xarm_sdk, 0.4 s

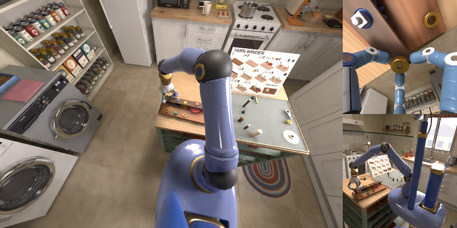R 485 280 77, 0 0 -100, -34 94 0, 37, tips 0 -26 133, 23 14 132, -22 13 133. Base. Camera 5 163 712, 49 9 -87, 18 -98 0
arm.set_servo_cartesian([484.6, 280.0, 77.3, 180.0, 0.0, -160.4])
arm.set_gripper_position(220)
arm.move_thumb(0.0, -26.4, 132.6)
arm.move_index(23.1, 13.5, 132.0)
arm.move_middle(-22.5, 13.0, 132.8)
base.move(0.0, 0.0, 0.0)

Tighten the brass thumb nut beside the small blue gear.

arm.set_servo_cartesian([484.4, 280.4, 76.5, 180.0, 0.0, -103.9])
arm.set_gripper_position(218)
arm.move_thumb(0.0, -26.1, 132.1)
arm.move_index(23.3, 13.7, 132.1)
arm.move_middle(-22.6, 13.1, 132.9)
